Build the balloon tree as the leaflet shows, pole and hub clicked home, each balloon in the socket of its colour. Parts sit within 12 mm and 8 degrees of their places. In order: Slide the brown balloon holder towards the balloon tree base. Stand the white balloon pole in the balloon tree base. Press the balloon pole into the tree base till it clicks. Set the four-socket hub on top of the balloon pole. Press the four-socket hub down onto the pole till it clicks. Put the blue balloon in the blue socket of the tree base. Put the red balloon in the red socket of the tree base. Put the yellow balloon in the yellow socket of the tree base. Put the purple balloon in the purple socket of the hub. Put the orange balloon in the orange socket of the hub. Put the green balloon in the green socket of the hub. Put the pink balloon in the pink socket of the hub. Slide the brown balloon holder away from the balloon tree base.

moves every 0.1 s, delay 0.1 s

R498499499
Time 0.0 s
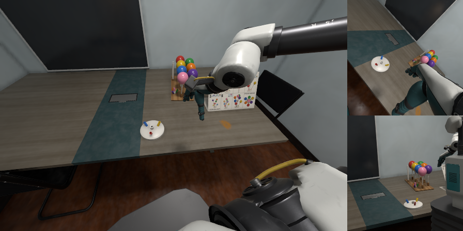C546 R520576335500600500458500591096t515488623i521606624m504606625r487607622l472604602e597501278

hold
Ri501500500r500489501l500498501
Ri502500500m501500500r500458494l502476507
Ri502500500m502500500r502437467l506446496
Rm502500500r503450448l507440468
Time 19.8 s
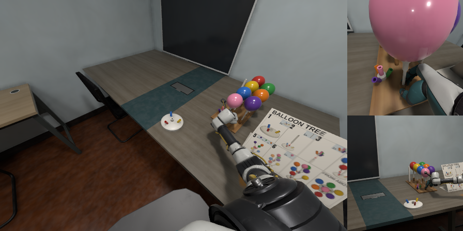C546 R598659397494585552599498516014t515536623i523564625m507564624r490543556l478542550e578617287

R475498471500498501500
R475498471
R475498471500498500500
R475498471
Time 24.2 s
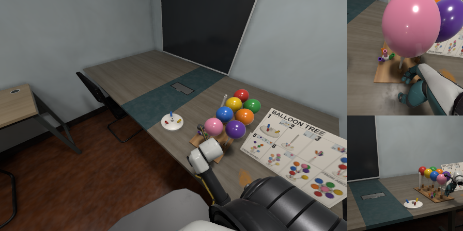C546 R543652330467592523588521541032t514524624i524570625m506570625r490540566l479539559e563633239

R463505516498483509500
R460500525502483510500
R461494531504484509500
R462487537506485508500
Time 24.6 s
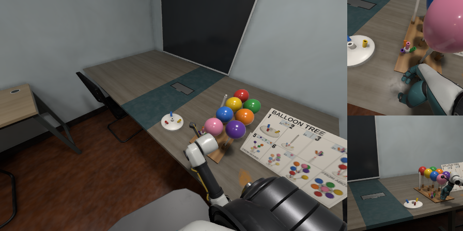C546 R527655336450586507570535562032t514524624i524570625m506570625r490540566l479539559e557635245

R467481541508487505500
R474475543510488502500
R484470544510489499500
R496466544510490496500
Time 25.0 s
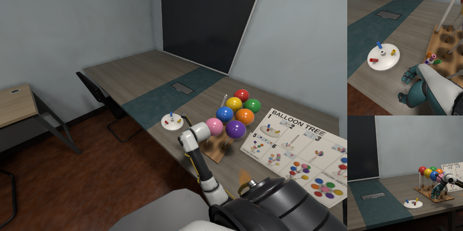C546 R513648352443582505554533578032t514524624i524570625m506570625r490540566l479539559e549636260

R508463542509491493500
R517462537508493490500
R523462533507495489500
R527461530506497488500
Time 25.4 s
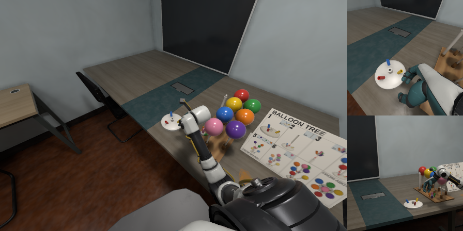C546 R515634369449586508545518588032t514524624i524570625m506570625r490540566l479539559e551631278

R529461527505498488500
R530459526504499489500
R530457525504499490500
R528457524503499491500
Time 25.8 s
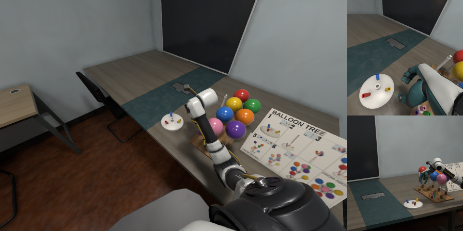C546 R527619382464592513543505590032t514524624i524570625m506570625r490540566l479539559e558622293

R526456523503500493500
R525455523502500494500
R526454523501500495500
R528455523501501497500
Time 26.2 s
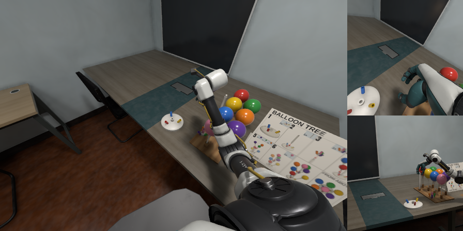C546 R539601392473595516543497590032t514524624i524570625m506570625r490540566l479539559e562610306

R531459522501503497500
R537465522500505497500
R541477520498507497500
R547488518497509497500
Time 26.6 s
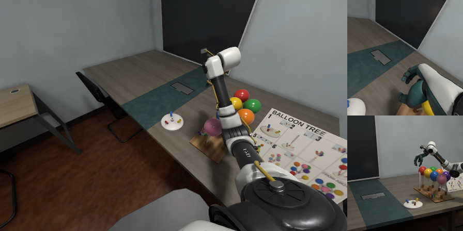C546 R552585402478596516545495589032t514524624i524570625m506570625r490540566l479539559e563597316

R549502514496511495500
R550512510496512494500
R548522507495512493500
R546528505495511492500
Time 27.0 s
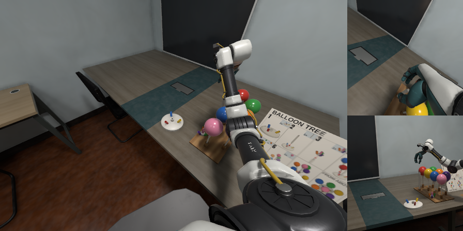C546 R573585409486598513557497582032t514524624i524570625m506570625r490540566l479539559e566589319

R537533504495509492500
R526534503496506493500
R515531502497503495500
R507525501498501496500
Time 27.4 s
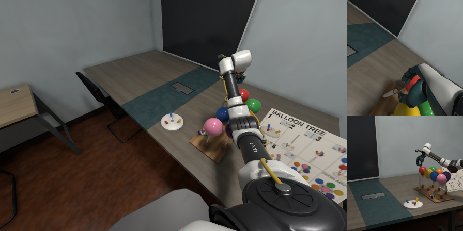C546 R589599411497600507567497574032t514524624i524570625m506570625r490540566l479539559e568590319

R502516500
R499510499
R499505498
hold
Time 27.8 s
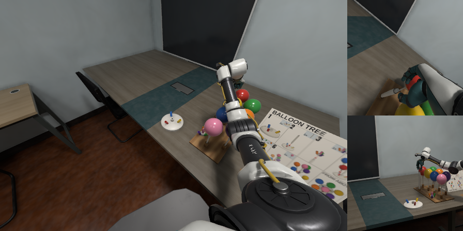C546 R592607412500600505568496574032t514524624i524570625m506570625r490540566l479539559e567592317

R499498499
hold
hold
R497502498500501498500
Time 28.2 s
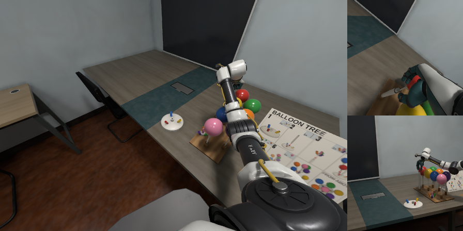C546 R591608412500600505568496574032t514524624i524570625m506570625r490540566l479539559e567593317

R495508498500501496500
R496517498
R499521499
R500519499
